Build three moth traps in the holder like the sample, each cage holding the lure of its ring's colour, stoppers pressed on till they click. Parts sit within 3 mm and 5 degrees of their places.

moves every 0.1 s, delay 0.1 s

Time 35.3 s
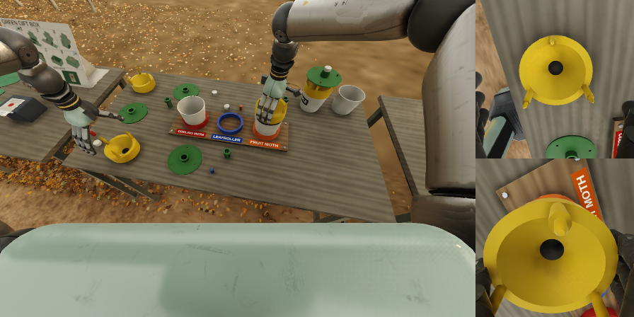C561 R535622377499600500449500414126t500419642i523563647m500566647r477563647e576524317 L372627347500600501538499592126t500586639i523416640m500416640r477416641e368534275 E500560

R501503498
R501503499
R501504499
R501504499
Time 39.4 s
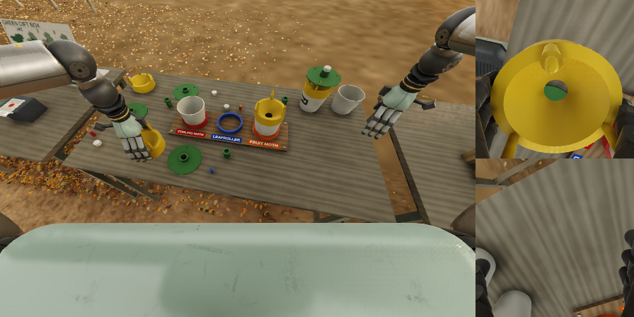C561 R639622360498600501450500414126t500417640i523582642m500582642r477582642e626530289 L413628337500600501484499599126t500578644i523436646m500432646r477436646e369537281 E500560

R527505494e499510504
R518502496
R510500497
R504499499
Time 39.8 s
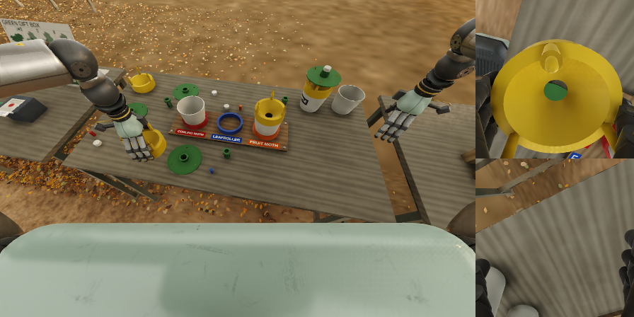C561 R650624359499600500449500414126t500417640i523582642m500582642r477582642e627534290 L414628337500600500483500598126t500578644i523436646m500432646r477436646e370536281 E500560

R500499499
hold
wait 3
R498499498 L499500499t500490504
L498500499
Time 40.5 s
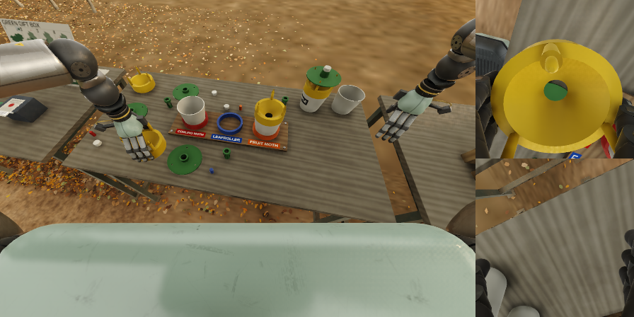C561 R651624359499600500450500414126t500417640i523582642m500582642r477582642e626535290 L414628337500600500483500599126t500578644i523436646m500432646r477436646e370536281 E500560

hold
hold
hold
B503501500
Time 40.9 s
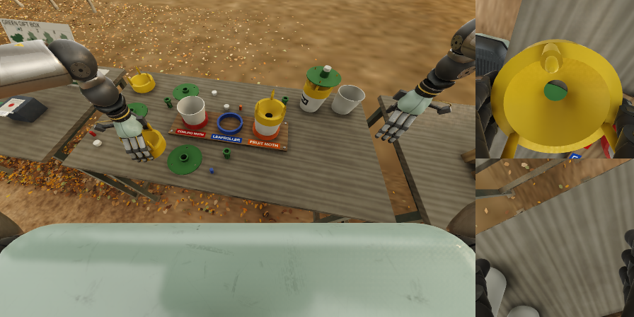C561 R650624359499600500449500414126t500417640i523582642m500582642r477582642e627534290 L414628337500600500483500599126t500578644i523436646m500432646r477436646e370536281 E500560

R499499499 B511504499
B523508499
B534512498
B542515498
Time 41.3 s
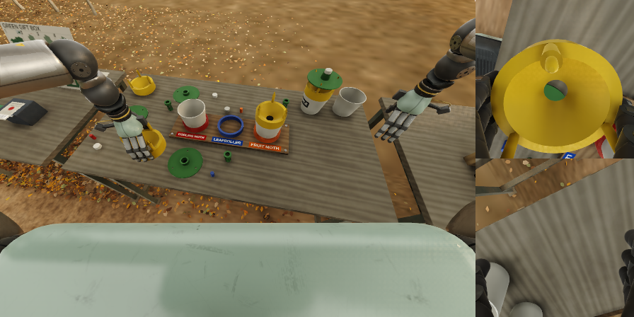C561 R650624360499600501449500414126t500417640i523582642m500582642r477582642e626535290 L413628338500600501483500599126t500578644i523436646m500432646r477436646e370536281 E500560

B544516498
B542515498
B535512498
B524508499
